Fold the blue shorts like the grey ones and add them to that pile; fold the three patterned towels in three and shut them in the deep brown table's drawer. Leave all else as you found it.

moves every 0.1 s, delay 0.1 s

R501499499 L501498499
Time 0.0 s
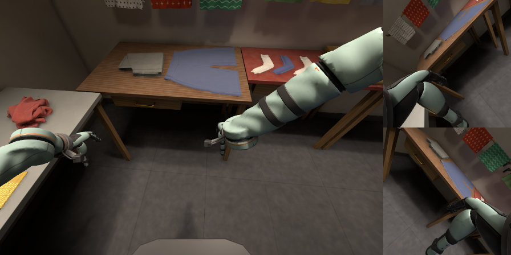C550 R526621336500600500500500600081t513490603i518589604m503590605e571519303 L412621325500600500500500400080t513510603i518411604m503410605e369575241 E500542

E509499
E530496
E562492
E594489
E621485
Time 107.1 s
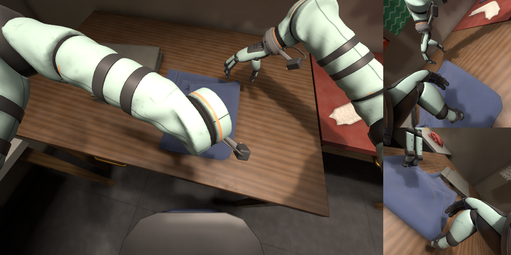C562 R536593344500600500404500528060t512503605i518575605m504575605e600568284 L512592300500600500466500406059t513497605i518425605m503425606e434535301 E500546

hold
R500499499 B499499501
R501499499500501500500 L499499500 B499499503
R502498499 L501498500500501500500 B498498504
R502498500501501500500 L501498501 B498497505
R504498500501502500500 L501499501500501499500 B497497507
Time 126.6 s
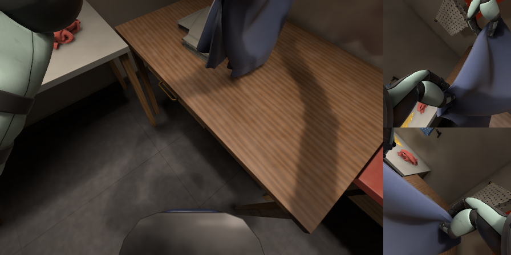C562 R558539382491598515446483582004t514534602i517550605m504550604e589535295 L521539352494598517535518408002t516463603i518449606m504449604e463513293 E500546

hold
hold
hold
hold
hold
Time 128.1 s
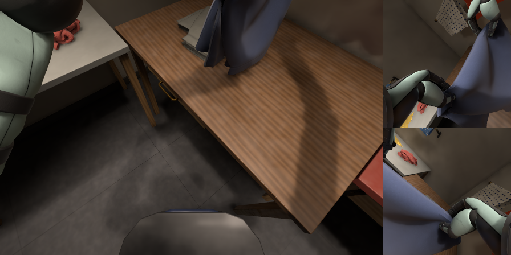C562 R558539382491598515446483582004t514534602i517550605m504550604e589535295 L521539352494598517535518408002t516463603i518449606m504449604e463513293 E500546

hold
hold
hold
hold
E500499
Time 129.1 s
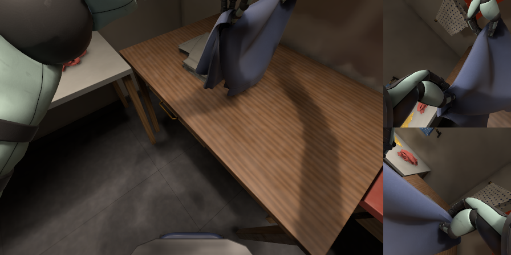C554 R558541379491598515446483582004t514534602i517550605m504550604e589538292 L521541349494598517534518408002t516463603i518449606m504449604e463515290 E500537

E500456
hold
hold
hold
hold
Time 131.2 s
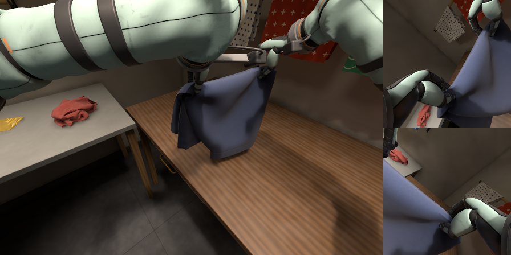C540 R543541356493598521465478591003t513534602i517550605m504551604e600543283 L500541336497598522512522403001t517463603i518449606m504449604e431517289 E500523

R483492478501506500500 L478493489501506501500
R483493478501506500500 L479494489501506500500e476509497
R483494478501506501500 L480496489501506500500
R484496478500506501500 L479497490501506501500
R484497478500506500500 L479497490500506500500
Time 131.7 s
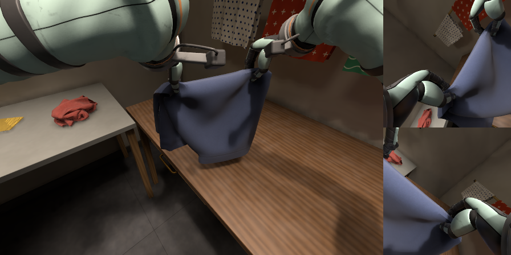C540 R535538345494597524477475594003t513535602i517550605m504551604e600538282 L489539331500597525500525403001t517463603i518449606m504449604e416519286 E500523

R483498478501506500500 L480497489500507500500
R483498478501506500500 L480498489501507500500
R483497478501506500500 L481499490501506500500
R483497478501506500500t505529483m500489495 L481498490501506500500
R483498478501506500500 L481498490501506500500
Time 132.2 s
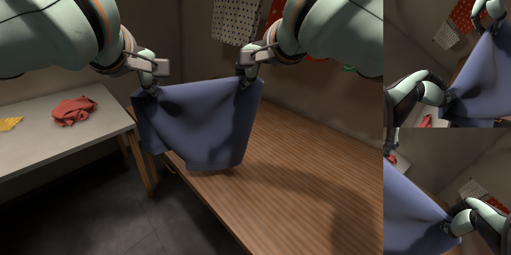C540 R526538333497596527488473596003t512535602i517549605m504551604e597531283 L478538326504596526488527404001t517463603i518449606m504449604e403523281 E500523

R482498478501506500500 L481498490501506500500
R482498479501505500500i499476488 L482498490501506500500
R483498479500505500500 L482498490501506500500
R484498479500506500500 L482498490501506500500
R483497478501506500500 L483498490501506500500
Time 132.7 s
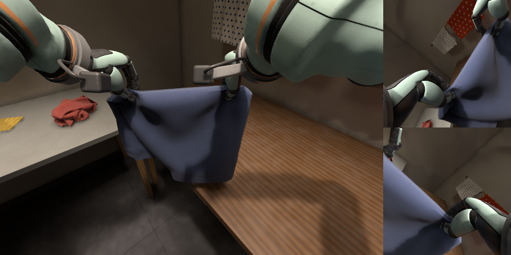C540 R516538322500596529499471596003t512534602i517549605m504550604e589520283 L468538321507596528477529407001t518463603i518449606m504450604e390528273 E500523

R483497478501506500500t505530483 L483498490501506500500
R485498480501505500500 L485498491500506500500e484509485
R487498483501504500500 L487498492500505500500e488508487
R491498488501503500500 L491499494500503500500
R495498491500503500500 L495498496501502500500i498528486
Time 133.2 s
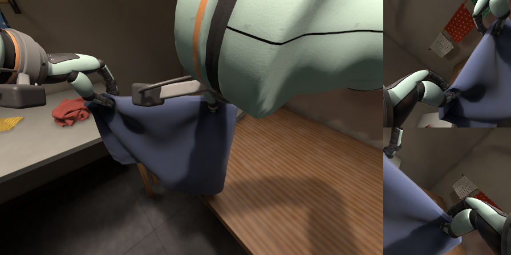C540 R508538312503595531509469595003t512535603i517549605m504551604e579508281 L459538317511595529467531411001t518463603i518449606m504450604e381532263 E500523

R499498495t506530482 L498498498
R500498497m500488495
L501498499
hold
hold
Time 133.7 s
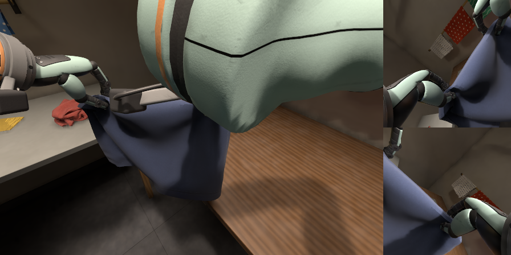C540 R506538310504595531511469594003t512535603i517549605m504550605e576505280 L457539316512595529466531412001t518463603i518449606m504450604e379532260 E500523

B501501499
Ri499475487 B504505496
B509510490
R499499501 B515516484
B520522479
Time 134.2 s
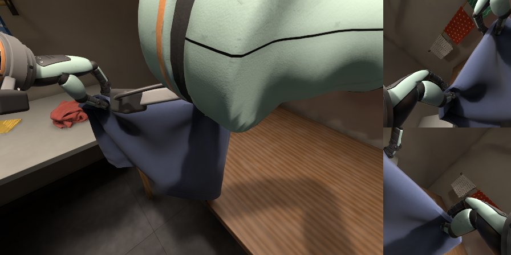C539 R506538310504595531511469594003t512535603i517549605m504550605e575505282 L457538316511595529465531412001t518463603i518449606m504450604e378532262 E500523

B525528474
Lt500469481 B530533469
B534537465
B538540461
Lm500507497 B542544457
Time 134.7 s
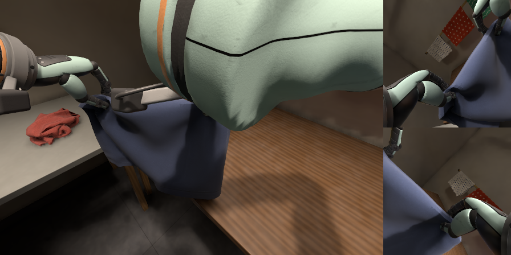C539 R506539311504595531511469594003t512535603i517549605m504550605e576505281 L457539316511595529466531411000t518462603i518448606m504450604e379532261 E500523

Lt500469480 B544547455
Li498529486 B546548453
Lm500507496 B547549452
B548550451
B548550451
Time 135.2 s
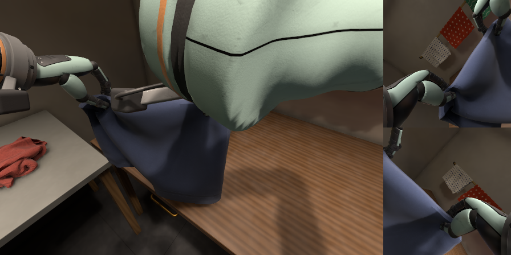C540 R506538310504595531511469594002t511534603i517549605m504550605e576505281 L457539316512595529466531411000t519462603i518449606m504450604e379532261 E500523

B546549452
B545547454
B543545457
B540543459
B536539463
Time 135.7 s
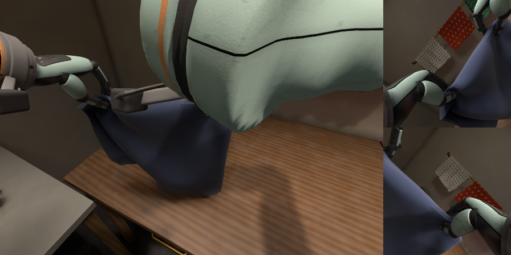C540 R506538310504595531511469594002t511534603i517548605m504550605e577505280 L458539316512595529466531411000t519462603i518449607m504451603e379532261 E500523

B532534467
B527529471
B522525476
B518520482
B513513487
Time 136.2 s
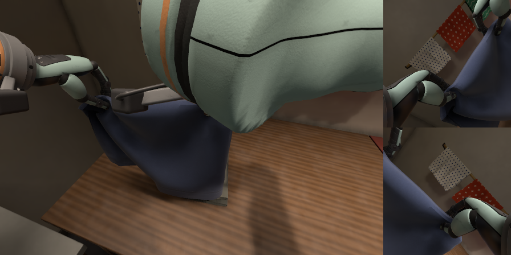C540 R506538310504595531511469594002t511534603i517548605m504550605e577504280 L458539316512595529466531411000t519462603i518449607m504451603e379532260 E500523

B506507493
hold
hold
hold
hold
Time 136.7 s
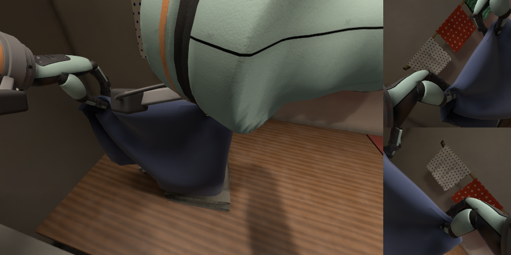C540 R506538310504595531511469594002t511534603i517548605m504550605e576504280 L458538316511595529465531412000t519462603i518449607m504451603e379532261 E500523

hold
hold
hold
hold
R501499498 L501499498
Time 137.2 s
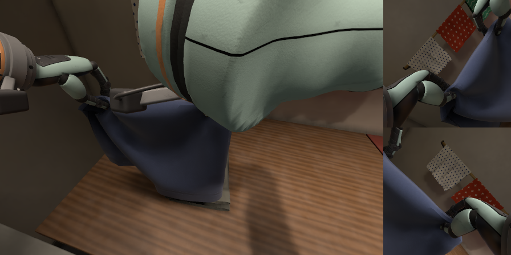C540 R506538310504595531511469594002t511534603i517548605m504550605e576505280 L457539316512595529466531411000t519462603i518449607m504451603e379532260 E500523

R501505500e500509505 L501505501e501508504
R501514502499500500500e500518508 L501514502499500500500e501517508
R501520502e500522508 L501520502e500523509
R501517500e500520506 L500517500e500523508
R501508497501500500500e499512503 L501508496e500516506
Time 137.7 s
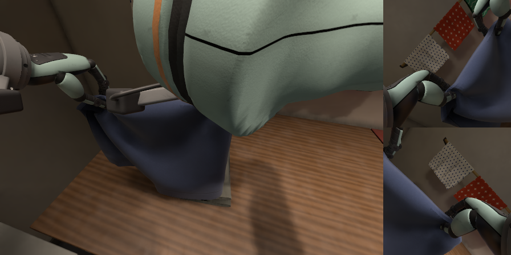C541 R506538307504595530511470595002t511534603i517548605m504550605e576504279 L457538313512595528466530411000t519462603i518449607m504451603e379531259 E500523

R501498494e500503500 L501498494501500500500
R501494493e500499500 L501494494
hold
hold
hold
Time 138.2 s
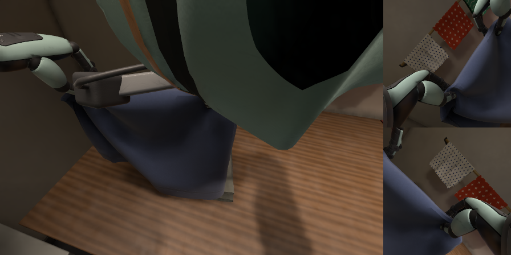C543 R506534303504595531511469594002t511534603i517548605m504550605e576500276 L457534308512595529466531411000t519462603i518449607m504451603e378529256 E500523

hold
hold
hold
hold
hold
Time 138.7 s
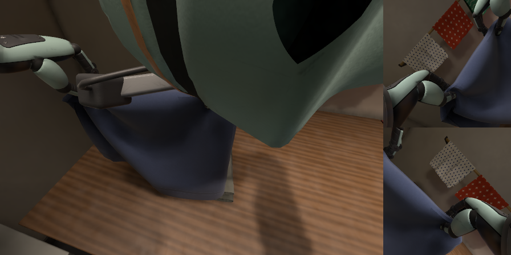C543 R506534303504595530511469595002t511534603i517548605m504550605e576500276 L457534308512595529466531411000t519462603i518449607m504451603e378529256 E500523

hold
hold
hold
hold
hold
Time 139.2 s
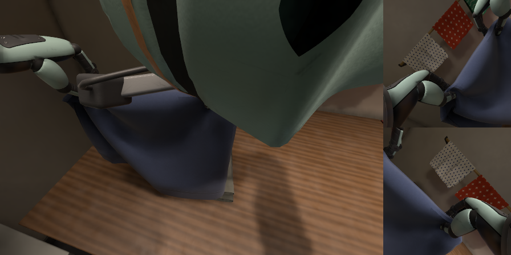C543 R506534303504595530511469595002t511534603i517548605m504550605e576500276 L457535309512595529466531411000t519462603i518449607m504451603e378529256 E500523

hold
hold
hold
hold
hold
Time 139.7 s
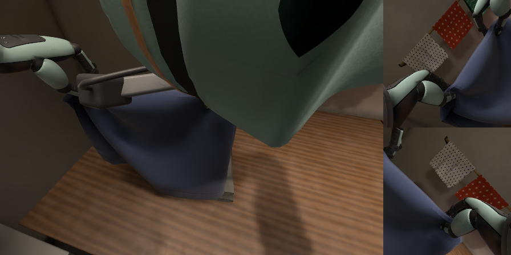C543 R506534303504595530511469595002t511534603i517548605m504550605e576500276 L457535309512595529466531411000t519462603i518449607m504451603e378529256 E500523

hold
hold
hold
hold
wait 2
R506498501 L505498502
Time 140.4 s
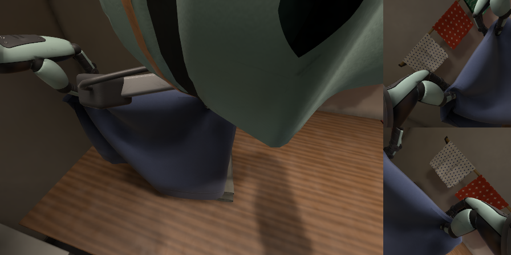C543 R506534303504595530511469595002t511534603i517548605m504550605e576500276 L457535309512595529466531411000t519462603i518449607m504451603e378529256 E500523

R512499505 L510499506500499500500
R516501509501499500500 L516501510500497501500
R518504511500499501500 L518503512501497501500
R513507510499499501500 L513506511500498501500
R506510509498500500500 L506510509498499501500
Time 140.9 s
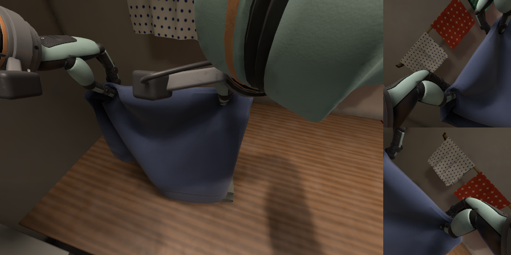C543 R512536307503595530510470595002t511534603i517548605m504550605e582505276 L464536314510595529469531410000t519462603i518449607m504451603e384529264 E500523

R502515507498500500500 L501515507498499501500
R501520507497500500500e504523512 L500520507498500501500
R502520509496500500500 L501520509496500501500
R503518511495500501500 L503518512495500501500
R503516513494500501500 L503515513495500502500
